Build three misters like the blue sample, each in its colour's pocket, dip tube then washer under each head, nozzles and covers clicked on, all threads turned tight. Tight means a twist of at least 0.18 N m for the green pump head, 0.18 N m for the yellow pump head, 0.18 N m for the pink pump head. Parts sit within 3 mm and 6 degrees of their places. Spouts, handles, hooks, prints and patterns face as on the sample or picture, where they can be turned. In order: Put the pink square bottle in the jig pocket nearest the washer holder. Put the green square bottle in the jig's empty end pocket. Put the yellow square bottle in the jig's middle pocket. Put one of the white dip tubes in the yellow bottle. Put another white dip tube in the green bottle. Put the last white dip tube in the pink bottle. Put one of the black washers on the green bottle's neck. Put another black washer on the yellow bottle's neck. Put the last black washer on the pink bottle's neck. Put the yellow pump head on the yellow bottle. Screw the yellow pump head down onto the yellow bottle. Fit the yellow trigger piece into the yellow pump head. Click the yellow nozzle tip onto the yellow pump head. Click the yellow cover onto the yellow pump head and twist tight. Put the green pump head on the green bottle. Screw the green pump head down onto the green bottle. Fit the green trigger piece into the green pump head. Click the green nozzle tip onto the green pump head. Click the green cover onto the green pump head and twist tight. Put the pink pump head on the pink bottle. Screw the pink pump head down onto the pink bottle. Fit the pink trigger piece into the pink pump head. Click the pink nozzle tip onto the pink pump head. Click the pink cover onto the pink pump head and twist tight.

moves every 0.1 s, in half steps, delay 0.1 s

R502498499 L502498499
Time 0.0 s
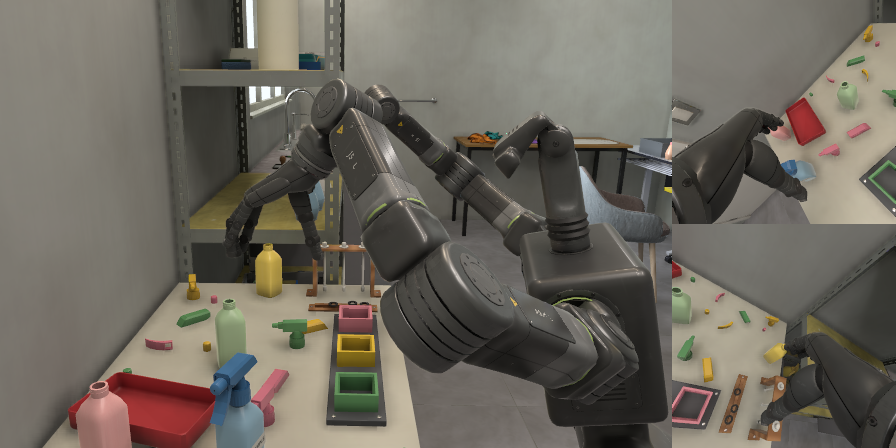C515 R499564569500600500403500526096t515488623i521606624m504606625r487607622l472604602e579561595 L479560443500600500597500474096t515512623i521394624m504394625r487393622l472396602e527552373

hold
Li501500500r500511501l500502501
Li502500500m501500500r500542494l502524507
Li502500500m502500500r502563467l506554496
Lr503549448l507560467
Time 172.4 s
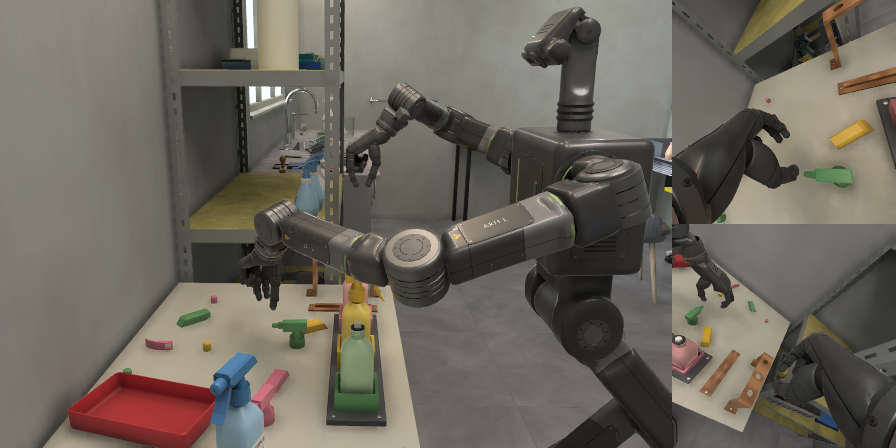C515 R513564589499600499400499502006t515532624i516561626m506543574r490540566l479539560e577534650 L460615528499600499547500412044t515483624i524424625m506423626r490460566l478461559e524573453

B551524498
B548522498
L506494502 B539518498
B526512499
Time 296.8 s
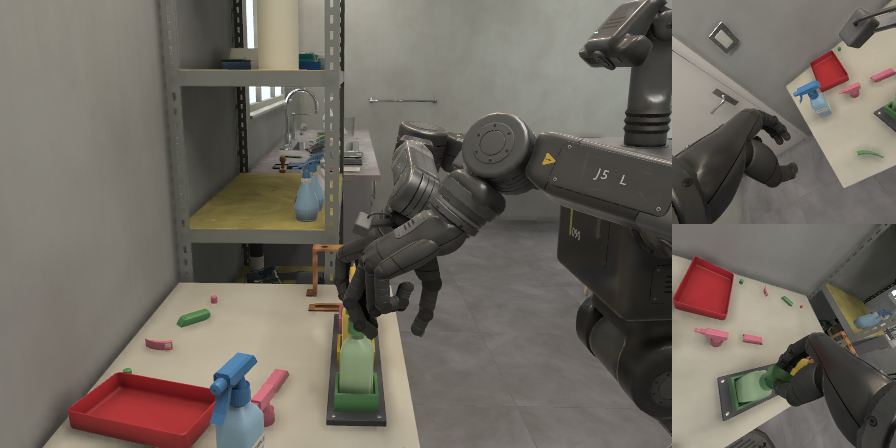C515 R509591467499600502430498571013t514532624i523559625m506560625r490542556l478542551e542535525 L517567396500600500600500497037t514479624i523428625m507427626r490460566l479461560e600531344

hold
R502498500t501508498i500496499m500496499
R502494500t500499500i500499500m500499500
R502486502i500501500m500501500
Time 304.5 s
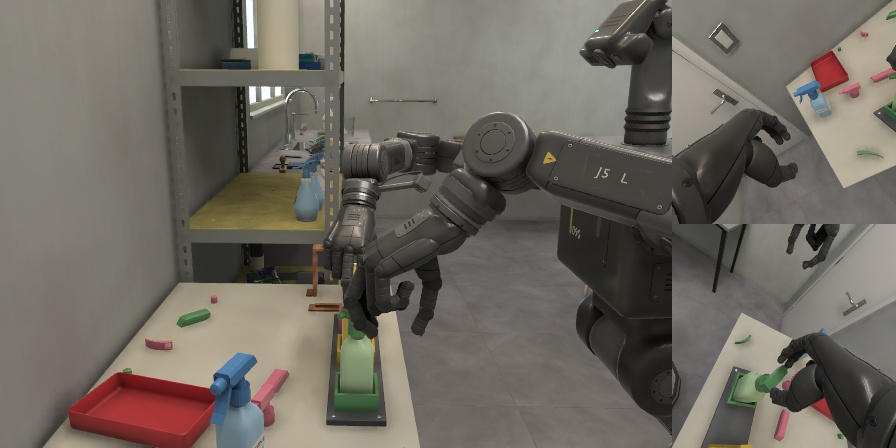C515 R510585466499600499490499400040t515519624i524574626m506575625r490540566l479539560e545543560 L517567396500600500600500497037t514479624i523428625m507427626r490460566l479461560e600531344

R504498502500394500500e478528423
R504498502498392500500
R504500502498400500500
R504502502500424502500
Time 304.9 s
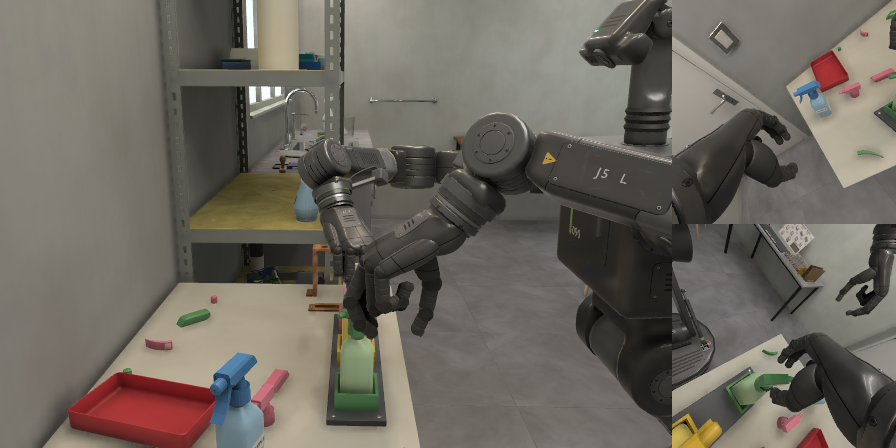C515 R510585466501600498550498414040t515519624i524574626m506575625r490540566l479539560e542547548 L517567396500600500600500497037t514479624i523428625m507427626r490460566l479461560e600531344

R504500504500462502500
hold
R502498504500500500500
hold
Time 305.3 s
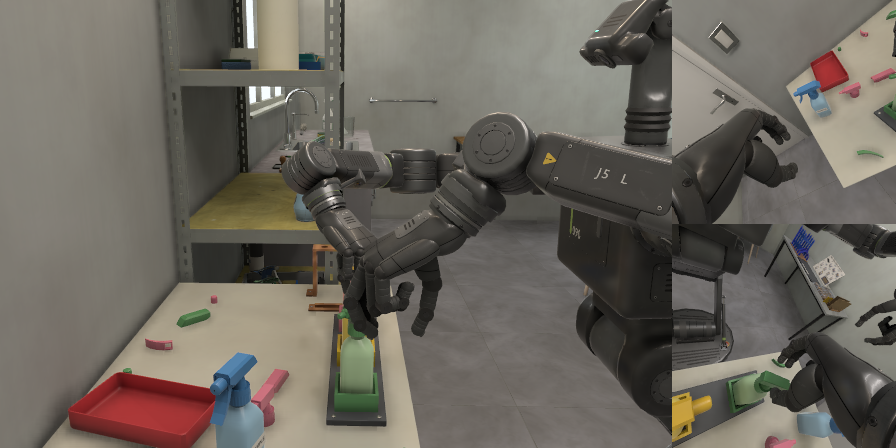C515 R510586466501600498570498429040t515519624i524574626m506575625r490540566l479539560e541548538 L517567396500600500600500497037t514479624i523428625m507427626r490460566l479461560e600531344

hold
hold
R502498502
R502506504t500505500i500493500m500494500
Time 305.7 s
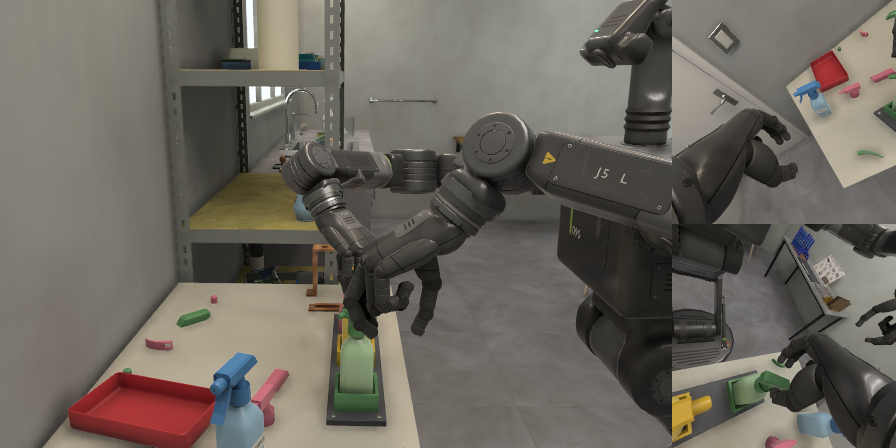C515 R510586466501600498570498429040t515519624i524574626m506575625r490540566l479539560e541548538 L517567396500600500600500497037t514479624i523428625m507427626r490460566l479461560e600531344

R502518504t500511500i500487500m500489500
R502528502t500511501i500486500m500488500
R502526502t500511500i500493499m500489499e500508500
R502518502t500504500i500496499m500494500
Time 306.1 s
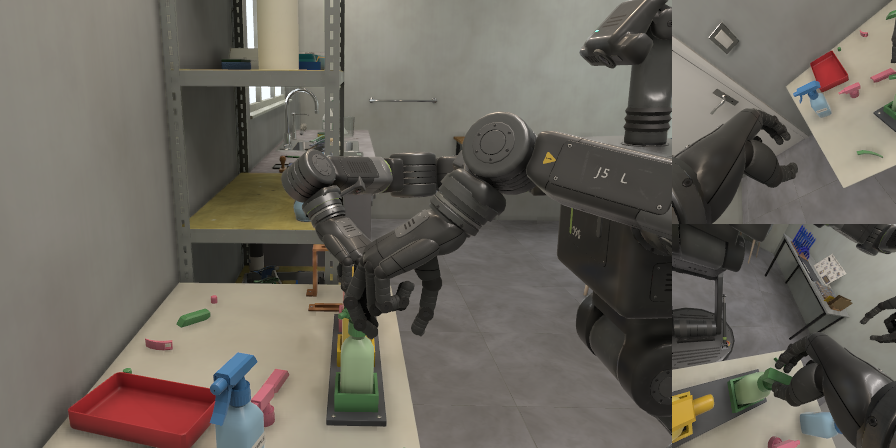C515 R510590466501600498570498429016t514530625i524560626m506562626r490540566l479539560e541550538 L517567396500600500600500497037t514479624i523428625m507427626r490460566l479461560e600531344

Rt501503498i500497499m500499499
R502504502500516500500t502510497i499494499m500497498r500500498l500500498
R502502502500544500500t503517495i499492498m500494497r500500497l501500497
R500500502500574500500t503518494i498492497m500493497r500500497
